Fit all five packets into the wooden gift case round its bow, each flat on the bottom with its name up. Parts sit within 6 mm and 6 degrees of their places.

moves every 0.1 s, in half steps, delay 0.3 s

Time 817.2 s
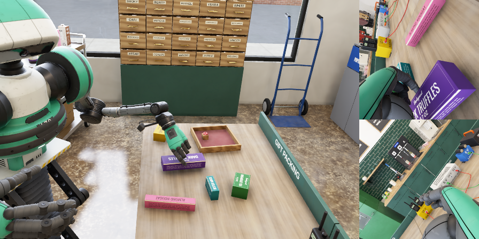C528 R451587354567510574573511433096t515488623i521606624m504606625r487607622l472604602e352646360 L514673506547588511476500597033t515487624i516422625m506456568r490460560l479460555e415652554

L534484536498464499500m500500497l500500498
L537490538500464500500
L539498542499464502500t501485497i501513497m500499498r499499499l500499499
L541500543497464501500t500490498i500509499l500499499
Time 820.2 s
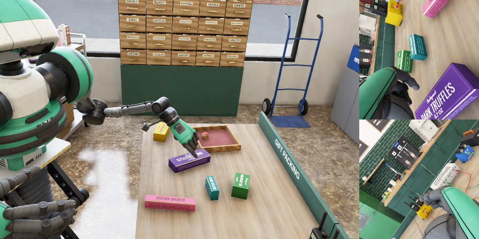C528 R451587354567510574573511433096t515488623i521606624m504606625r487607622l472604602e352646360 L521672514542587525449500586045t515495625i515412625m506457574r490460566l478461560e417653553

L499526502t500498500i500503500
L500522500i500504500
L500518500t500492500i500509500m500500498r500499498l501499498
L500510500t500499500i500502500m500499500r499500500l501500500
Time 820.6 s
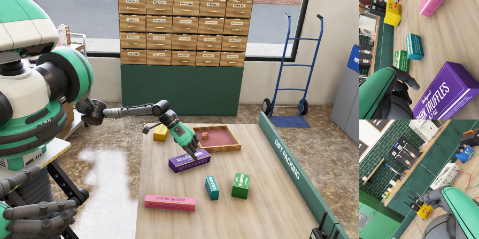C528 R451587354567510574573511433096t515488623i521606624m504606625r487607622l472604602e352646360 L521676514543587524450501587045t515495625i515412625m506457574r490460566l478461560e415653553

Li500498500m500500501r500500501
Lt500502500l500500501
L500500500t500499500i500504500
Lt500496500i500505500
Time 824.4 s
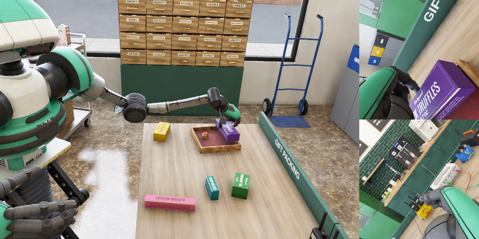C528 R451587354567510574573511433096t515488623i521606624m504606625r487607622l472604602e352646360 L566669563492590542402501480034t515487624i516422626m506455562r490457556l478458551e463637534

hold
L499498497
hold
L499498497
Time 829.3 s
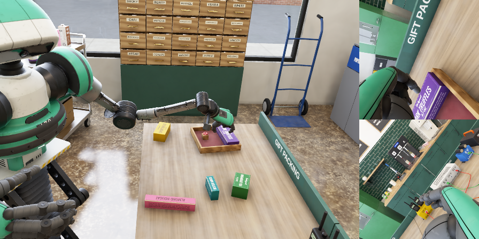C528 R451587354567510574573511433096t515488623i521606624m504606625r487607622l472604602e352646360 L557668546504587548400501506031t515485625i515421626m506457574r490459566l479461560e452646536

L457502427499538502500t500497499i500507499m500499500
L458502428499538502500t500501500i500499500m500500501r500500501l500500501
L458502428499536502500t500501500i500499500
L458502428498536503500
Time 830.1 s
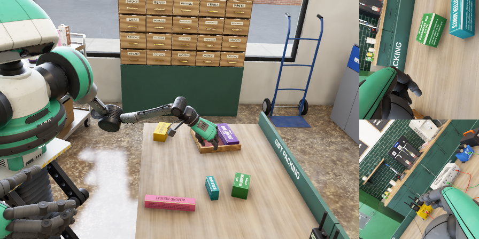C528 R451587354567510574573511433096t515488623i521606624m504606625r487607622l472604602e352646360 L539668516527588539418500557024t515480624i515426626m506457574r490460566l479461559e436654542

L459500431499536502500
L459500431499536502500
L459500431499538502500
L459502431499538502500
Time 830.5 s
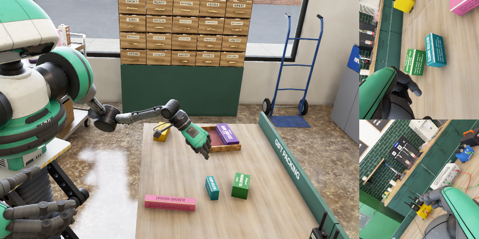C528 R451587354567510574573511433096t515488623i521606624m504606625r487607622l472604602e352646360 L530668500536588530437499578024t515480624i515426626m506457574r490460566l479461560e432655543

L461502432499536502500
L462500430499536502500
L462500430499538502500e509502489
L459500431499538502500
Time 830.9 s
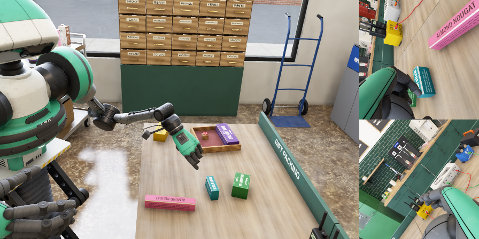C528 R451587354567510574573511433096t515488623i521606624m504606625r487607622l472604602e352646360 L521668485543588519461499592024t515480624i515426626m506457574r490460566l479461560e431654545

L458500428499536502500
L457500422499532502500
L455504419499526502500
L457508422499520502500
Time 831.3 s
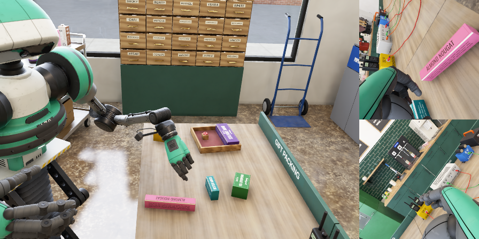C528 R451587354567510574573511433096t515488623i521606624m504606625r487607622l472604602e352646360 L513668470546589507487499599024t515480624i515426626m506457574r490460566l479461560e433655543

L468512443500514500500
L481514466
L491510487
hold
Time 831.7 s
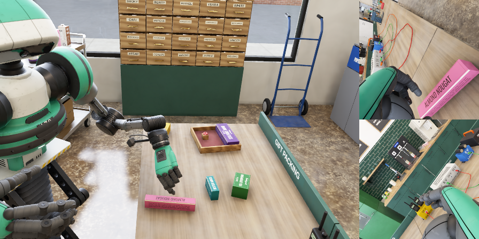C528 R451587354567510574573511433096t515488623i521606624m504606625r487607622l472604602e352646360 L503670453546589499505499600024t515480624i515426626m506457574r490460566l479461560e436656538

hold
hold
L503512499497500501500e489506498
L503526499496500500500e481508500
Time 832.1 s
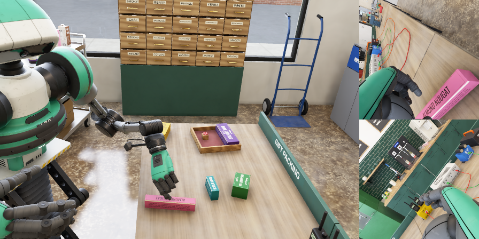C528 R451587354567510574573511433096t515488623i521606624m504606625r487607622l472604602e352646360 L501671451546589498506499600024t515480624i515426626m506457574r490460566l479461560e436657536

L502530501
L500526500t500497500i500503500
L500524500i500504500r500500499
L500520500t501491499i501509499m500500498r500500498l500500498
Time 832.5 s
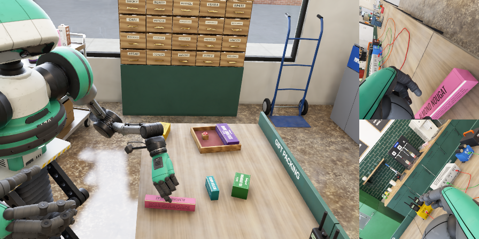C528 R451587354567510574573511433096t515488623i521606624m504606625r487607622l472604602e352646360 L502676451546589496506501600024t515480624i515426626m506457574r490460566l479461560e433658536

Lt500499500i500502500m500499500r499500500l501500500
Li500499500r500500501
L500500500m500500501r500500501l500500501
Lt499497500i499505500
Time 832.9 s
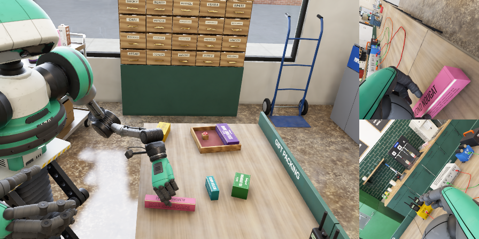C528 R451587354567510574573511433096t515488623i521606624m504606625r487607622l472604602e352646360 L502680451546589496506501600016t516475624i516432625m506457573r490460565l478461559e432658537

Li499505500
Lt500495500i500505500
Lt500496500i500501500
Li501506499
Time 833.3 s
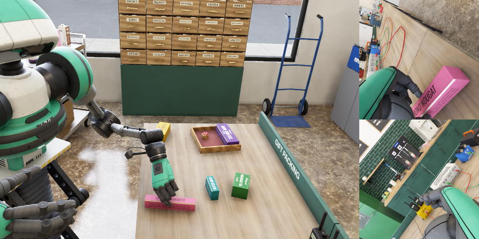C528 R451587354567510574573511433096t515488623i521606624m504606625r487607622l472604602e352646360 L502680451546589496506501600016t515476624i515432626m506457574r490460566l478461559e432658537

Lt501491498i502512497m500500497r500500497l501500498
Lt502485495i503518494
Lt501484495m500500497r500500497l501500497
L499488502t501482495i502518494m500500497r500500497l501500497
L501468503i502517495m500500497r500500497
L504446512498494499500m500500497r500500497l500500498
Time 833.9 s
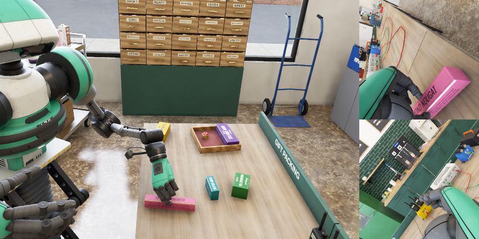C528 R451587354567510574573511433096t515488623i521606624m504606625r487607622l472604602e352646360 L502680451546589496506501600011t515473624i516436625m506457572r490460564l479461558e432658537

L509430527501484498500m500500497r500500497l500500498
L513434539501474498500
L515454548501466498500t502483495m500500497r500499497l500499498e493502503
L515476555500464500500e481506504
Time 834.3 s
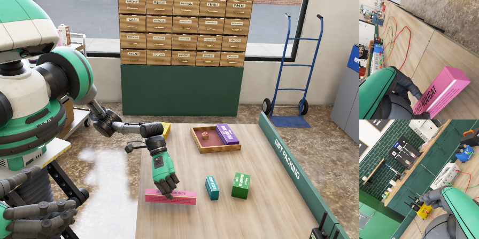C528 R451587354567510574573511433096t515488623i521606624m504606625r487607622l472604602e352646360 L503672452546589497503501600011t515472624i516436626m507456568r490460561l479461555e433657537

L518488561501462498500m500500497l500499498
L521496566501462498500
L520500568503462499500m500499498r499499499l500499499
L520502568503464499500
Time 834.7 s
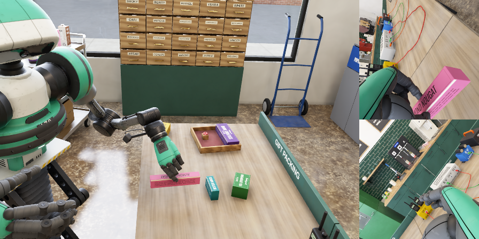C528 R451587354567510574573511433096t515488623i521606624m504606625r487607622l472604602e352646360 L506663464546588509479501598011t515472624i516436626m507456565r490459558l479460552e433657538

L522500569501464498500
L522498569501462498500m500499500r500498499
L522500569503462499500
L522500569503464499500e489506495
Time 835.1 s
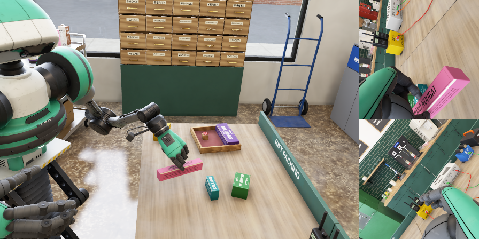C528 R451587354567510574573511433096t515488623i521606624m504606625r487607622l472604602e352646360 L511664479542588522453500588012t515472624i516436626m507456563r490459557l478459551e428657541

L522500569501464498500
L520500568501462498500
L522500569504462498500
L522500569504462498500
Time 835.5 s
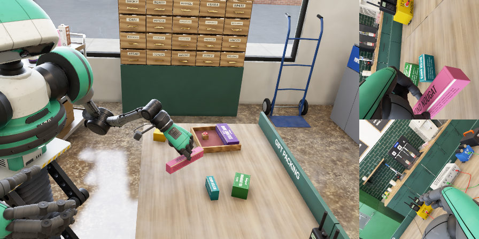C528 R451587354567510574573511433096t515488623i521606624m504606625r487607622l472604602e352646360 L516664494535588533431500572012t515472624i516436626m507455563r490457556l478459551e425658542

L522500569503464499500
L522498569501464498500
L524498570501462498500
L524500570503462499500
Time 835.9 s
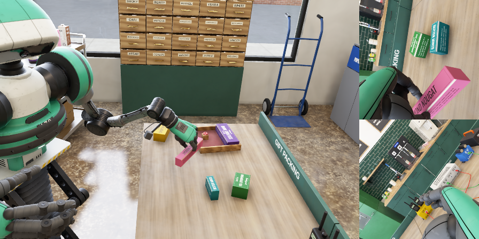C528 R451587354567510574573511433096t515488623i521606624m504606625r487607622l472604602e352646360 L520664509525587543414500550012t515472624i516436626m507455563r490457556l478459551e425658541

L524500570503464499500
L522500569501464498500
L524498570502464497500
L523498572503464499500
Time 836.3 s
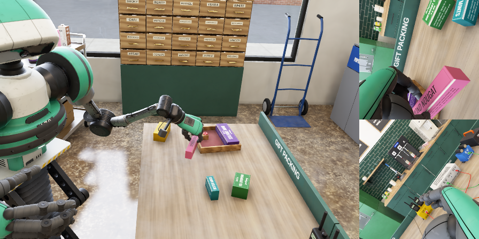C528 R451587354567510574573511433096t515488623i521606624m504606625r487607622l472604602e352646360 L525664524512586549403500525012t515472624i516436626m507455563r490457556l478459551e427658539

L524498577503466499500
L526502581501468498500
L527508587501472498500
L522514576501480498500
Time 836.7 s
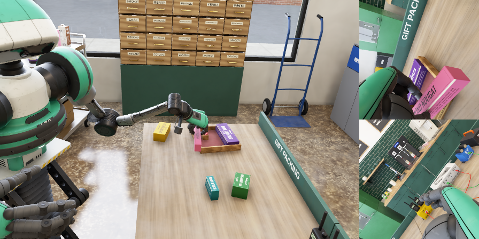C528 R451587354567510574573511433096t515488623i521606624m504606625r487607622l472604602e352646360 L530665540499586551400500498012t515472624i516436626m507455563r490457556l478459551e433657538

L513520549503490499500
L506518520
L501508506501500498500
hold
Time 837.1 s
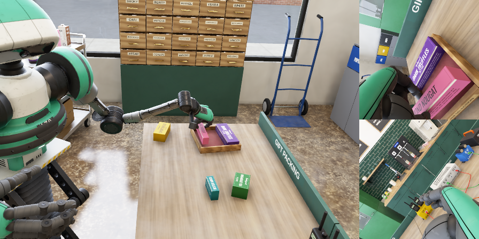C528 R451587354567510574573511433096t515488623i521606624m504606625r487607622l472604602e352646360 L535668557490585551402501480012t515472624i516436626m507455563r490457556l478459551e438654539

hold
hold
L500502500
L497504501
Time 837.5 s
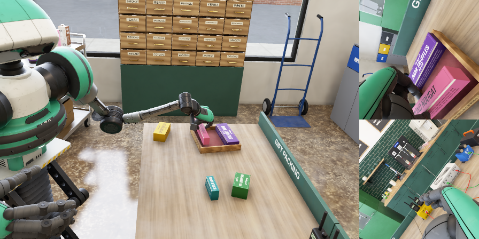C528 R451587354567510574573511433096t515488623i521606624m504606625r487607622l472604602e352646360 L536669558491585551402502480012t515472624i516436626m507455563r490457556l478459551e438654540

L497508501
L497508501
L497510501
L497508498
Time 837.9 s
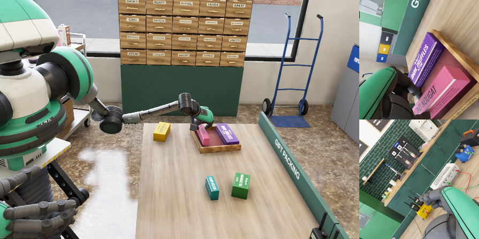C528 R451587354567510574573511433096t515488623i521606624m504606625r487607622l472604602e352646360 L535670558491585551402502480012t515472624i516436626m507455563r490457556l478459551e437654540

L496506495
L497504493
L497504493
L499506494497498501500
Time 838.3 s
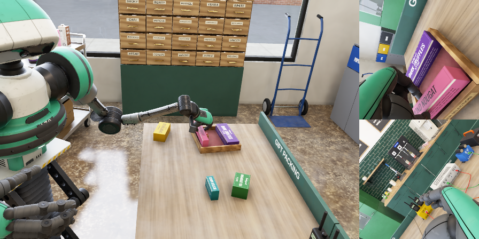C528 R451587354567510574573511433096t515488623i521606624m504606625r487607622l472604602e352646360 L535672558491585551402502480012t515472624i516436626m507455563r490457556l478459551e436655540

L501506498496498500500
L502508501494500498500
L499508502492500497500
L498510503494500498500
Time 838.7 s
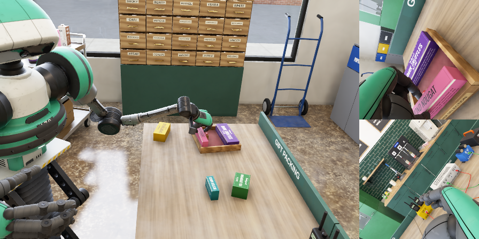C528 R451587354567510574573511433096t515488623i521606624m504606625r487607622l472604602e352646360 L534673557490586550402501479012t515472624i516436626m507455563r490457556l478459551e436656539

L499510502496500500500
L500510500
L500510500t503483495
L498508499
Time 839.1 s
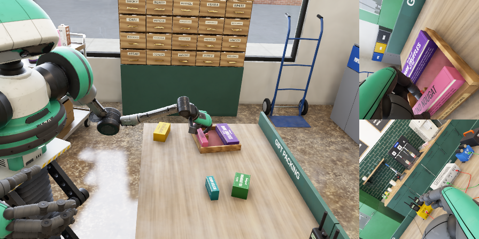C528 R451587354567510574573511433096t515488623i521606624m504606625r487607622l472604602e352646360 L534676557491588546402502479012t515472624i516436626m507455563r490457556l478459551e435656539

L498504499
L498502499
hold
hold
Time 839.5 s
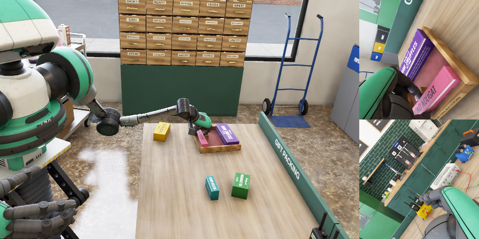C528 R451587354567510574573511433096t515488623i521606624m504606625r487607622l472604602e352646360 L534678558491588546402501479012t515472624i516436626m507455563r490457556l478459551e434656538

L500500500
hold
Lt501491498i501509498
Lt499500500i500500501
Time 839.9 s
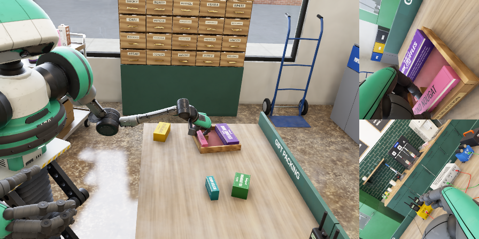C528 R451587354567510574573511433096t515488623i521606624m504606625r487607622l472604602e352646360 L534678557491588546402502479012t516472624i516436626m507455563r490457556l478459551e434656538

Lt500501500i500499500
Lt500502500i500499500
Lt500502500i500498499
Lt500502500i500498500
Lt500503500i500496500
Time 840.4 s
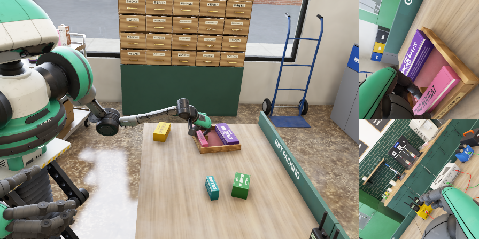C528 R451587354567510574573511433096t515488623i521606624m504606625r487607622l472604602e352646360 L534678557491588546402502479015t515474624i515434626m507455563r490457556l478459551e434656538

Lt500502500i500496500
hold
hold
L501490498t500501500i500497500m500501504r500501502l500501502
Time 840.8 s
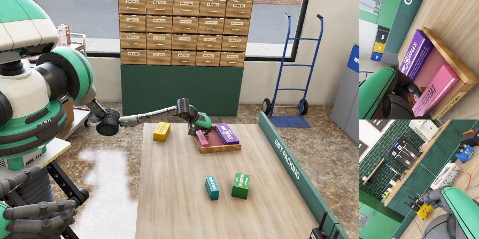C528 R451587354567510574573511433096t515488623i521606624m504606625r487607622l472604602e352646360 L534678557491588546402501479019t515477624i515431626m507455563r490457556l478459551e434656538

L500470496498502499500m500501506r500500504l500501503
L509454479500504500500i500499500r500501503
L519446455500508500500m500500506r500502506l501501505
L529454429502514501500t500505500i500496500m500500505r500501504
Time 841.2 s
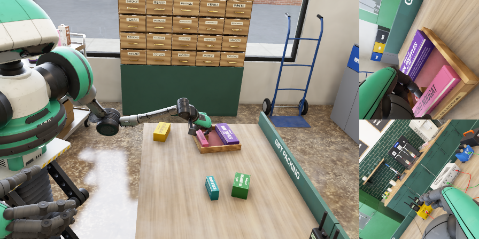C528 R451587354567510574573511433096t515488623i521606624m504606625r487607622l472604602e352646360 L534675557492589546402502479021t515478624i515428626m507456566r490458558l478460553e434656539

L536472411502518501500t500511500i500490500m500501505l501501504
L539490403502518501500t500516500i500485500r500500502l500500502
L540498402502518501500r500500502l500500502
L540498402502518501500
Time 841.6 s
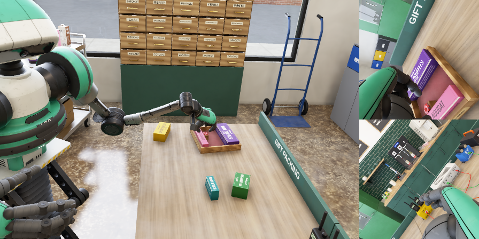C528 R451587354567510574573510433096t515488623i521606624m504606625r487607622l472604602e352646360 L539667546495588547401501487024t515480624i515426626m507456572r490459563l479461557e440655536

L540498402500518500500r500501501
L540498402500518500500r500501501
L540498402500518500500
L541498403500520500500
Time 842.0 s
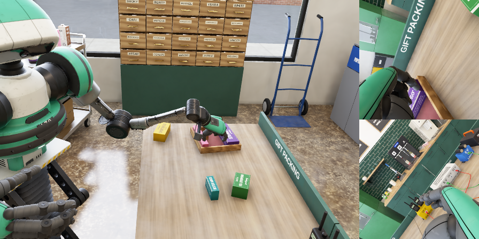C528 R451587354567510574573511433096t515488623i521606624m504606625r487607622l472604602e352646360 L547666525500587548400500500044t515494624i515412626m507457574r490459565l478461559e448653528

L539498403502520501500
L539498403503518499500
L540498405501516498500
L539502406500516500500
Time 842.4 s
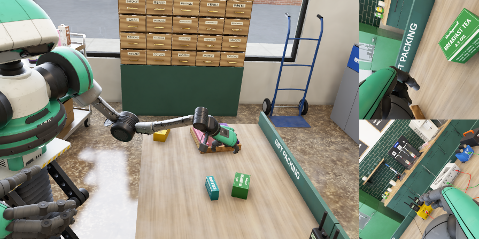C528 R451587354567510574573511433096t515488623i521606624m504606625r487607622l472604602e352646360 L556666504506587548401499514045t515495624i515412626m507457574r490460566l479461560e455650518

L537504410500514500500
L531508427e528462471
L519514453498504499500e521474490
L510514480e508490495
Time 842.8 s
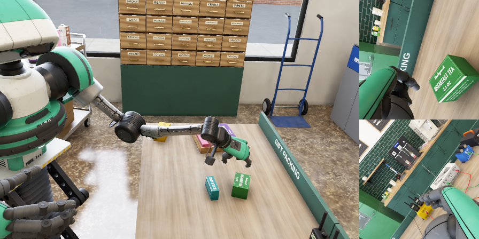C528 R451587354567510574573511433096t515488623i521606624m504606625r487607622l472604602e352646360 L564666483511587549403498525045t515495624i515412626m507457574r490460566l479461560e462643506

L503508495498502499500e499498497
hold
hold
hold
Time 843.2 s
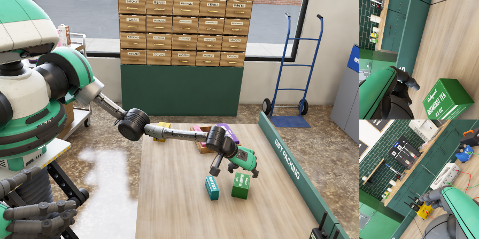C528 R451587354567510574573511433096t515488623i521606624m504606625r487607622l472604602e352646359 L567669474513587548404499528045t515495624i515412626m507457574r490460566l479461560e467638501

hold
L500514500
L498526499e498504506
L498530499501498498500e501502510
L500526500t500497500i500501500e501500510
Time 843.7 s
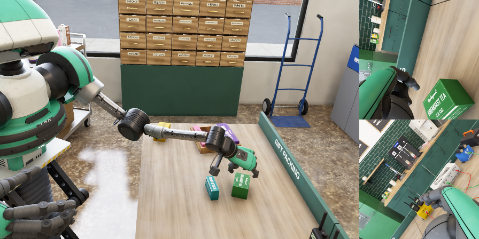C528 R451587354567510574573511433096t515488623i521606624m504606625r487607622l472604602e352646360 L567669474514587548404499528045t515495624i515412626m507457574r490460566l479461560e466637501

L500524500i500502500
L500520500t500491500i500508500m500500498r500500499l500500498
L500510500t499500500i500499500m499500500r500500501l501500500
Lt500493500i500505500m500500499r500500499l500500499
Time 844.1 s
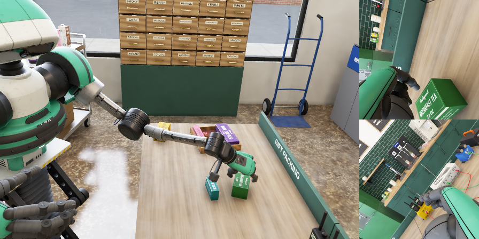C528 R451587354567510574573511433096t515488623i521606624m504606625r487607622l472604602e352646360 L567674474514586549404500527045t515494624i515412626m507457574r490460566l479461560e466638503

Lt500503500i500498500m500500501r500500501l500500501
Lt500496500i500503500
Lt500497500i500504500
Li500504500
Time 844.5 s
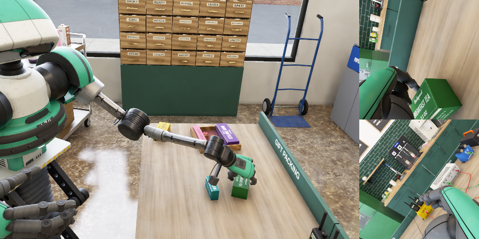C528 R451587354567510574573511433096t515488623i521606624m504606625r487607622l472604602e352646360 L567677474514586548404500527037t515488624i515416626m506457573r490460565l479461559e466638502

Lt500501500i500499500
Lt500494499i500505499m500500499r500500499l501500499
Lt501487499i501512499m500500497r500500497l501500497
Lt501483498i501517498
Lm500500497r500500497
L499488502t501482497i502519497m500500497r500500497l501500498
L499468502m500500497l501500498
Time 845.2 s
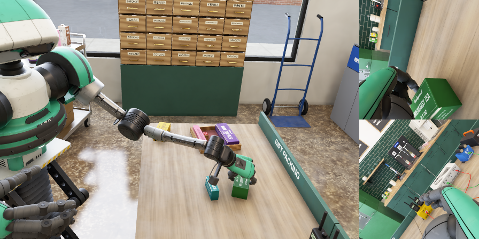C528 R451587354567510574573511433096t515488623i521606624m504606625r487607622l472604602e352646360 L567677474514586548404500527033t515486624i515419625m506457572r490460564l479461558e466638503

L496444514500506500500m500500497r500500497l500500498
L491426537499514502500i501518497m500500497r500500497l500500498
L483432563498524503500
L479454584497532505500m500500497r500499497l500499498
